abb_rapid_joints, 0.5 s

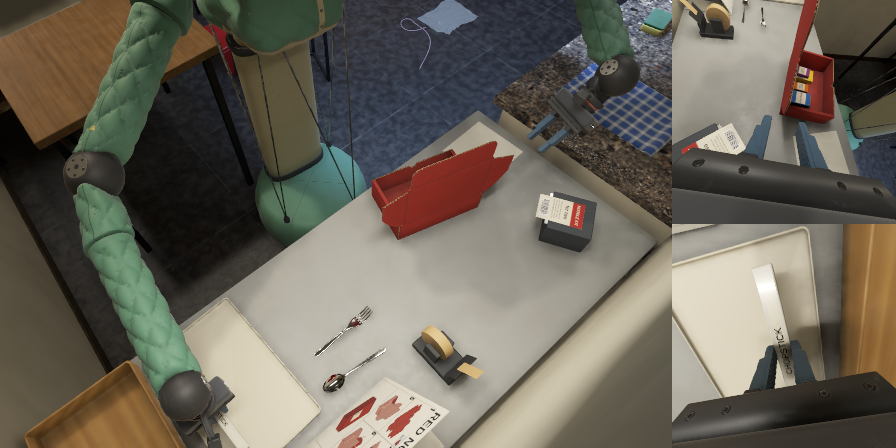R joints 61 52 -64 56 74 -82 -10, 895 -681 74, 0 0 -100, 18 -98 0, 21. L joints 73 56 -81 91 124 -69 -75, 806 278 236, -13 -69 -71, -99 16 2, 35. Torso joints 832. Base. Camera 1205 -504 1151, -45 23 -86, 54 84 -5
T_ROB_R: MoveAbsJ [60.6,52.3,-63.6,55.9,74.2,-81.7,-9.7], vmax, fine, tool0;
T_ROB_R: g_MoveTo 21.1;
T_ROB_L: MoveAbsJ [73.5,56.4,-81.5,91.0,124.2,-69.2,-75.0], vmax, fine, tool0;
T_ROB_L: g_MoveTo 34.6;
Set_torso [831.6];
Set_base [0.0,0.0,0.0];

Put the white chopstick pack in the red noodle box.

T_ROB_R: MoveAbsJ [59.6,59.3,-63.9,79.3,75.2,-86.0,-8.0], vmax, fine, tool0;
T_ROB_R: g_MoveTo 18.3;
T_ROB_L: MoveAbsJ [73.5,56.3,-81.5,90.7,124.2,-69.3,-75.0], vmax, fine, tool0;
Set_base [-0.1,0.0,0.0];
